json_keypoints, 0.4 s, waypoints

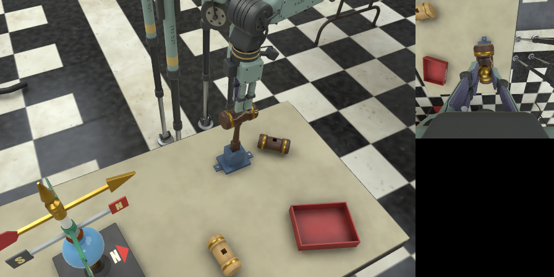R 603 -154 1019, 0 0 -100, -100 8 0, 26. Base. Camera 1127 -529 1657, -55 30 -78, 46 89 1
{"arm": {"points": [603.2, -153.6, 1139.3, 625.8, -155.4, 1019.3, 580.4, -151.7, 1019.3]}, "base": [0.0, 0.0, 0.000]}

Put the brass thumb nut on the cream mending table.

{"arm": {"points": [603.5, -152.9, 1153.2, 613.5, -153.7, 1033.2, 593.6, -151.9, 1033.3]}}
